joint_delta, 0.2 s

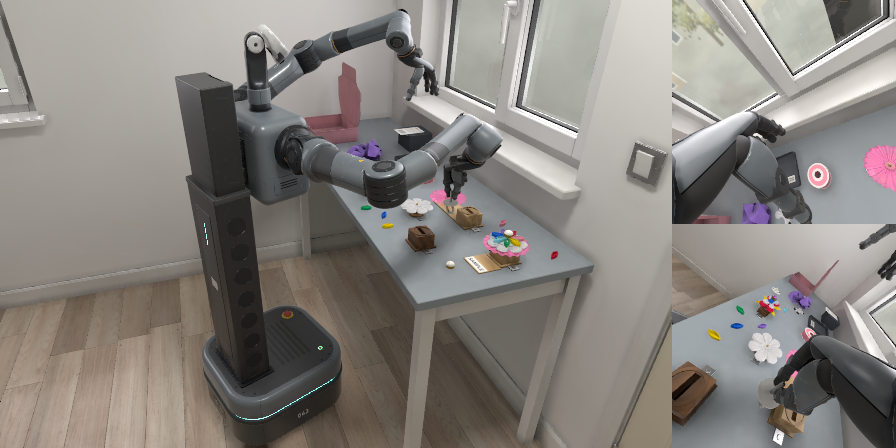R joints -9 92 18 107 125 -77 -58, 454 -402 133, 0 0 -100, 33 95 0, 0, tips 16 36 123, 24 53 125, 6 44 66, -13 41 59. L joints 115 28 -71 59 -100 88 -125, 595 -112 349, 0 0 -100, -100 0 0, 96, tips 17 13 122, 29 -106 123, 6 -107 125, -18 -107 121. Torso joints 530. Base. Camera -576 -1232 757, 51 71 -49, 81 -59 -1

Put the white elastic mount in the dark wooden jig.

R378418656568457449531500t502507498i499494498m500501499r500501499 L501501500501500501501500 B500500500
